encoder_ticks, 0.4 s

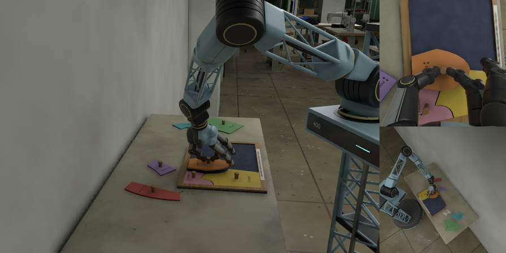R joints -10 63 -53 121 47 29 139, 418 -380 57, -32 -31 -89, -84 52 13, 11, tips 0 -18 176, 30 95 176, 0 17 178, -30 96 176. Torso joints 579. Camera 941 917 681, -31 -89 -34, -95 32 1
1937,2769,1447,3427,2584,2375,3630,11,0,-18,176,30,95,176,0,17,178,-30,96,176,579

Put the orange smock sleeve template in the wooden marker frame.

1939,2771,1452,3425,2587,2372,3629,0,0,-3,170,30,95,176,0,-6,168,-30,96,176,579
